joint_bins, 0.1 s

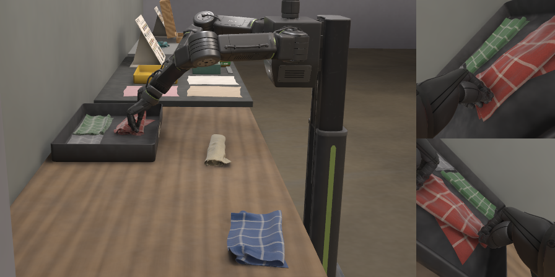R joints 97 31 -123 101 36 -54 98, 591 -109 54, 15 0 -99, 99 2 15, 0, tips 12 34 104, 19 41 105, 4 36 104, -11 38 102, -23 40 92. L joints 93 22 -121 86 53 -50 87, 603 72 20, -2 -1 -100, -100 1 2, 0, tips 12 -39 105, 19 -41 105, 4 -38 105, -11 -38 102, -24 -40 92. Torso joints 741. Base. Camera 413 2135 570, -3 -96 -27, -100 3 1

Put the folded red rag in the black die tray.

130 129 125 133 123 126 135 2 128 128 128 128 128 128 128 128 128 128 128 128 128 128 128 129 128 128 128 129 128 128 0 128 128 128 128 128 128 128 128 128 128 128 128 128 128 128 127 128 128 128
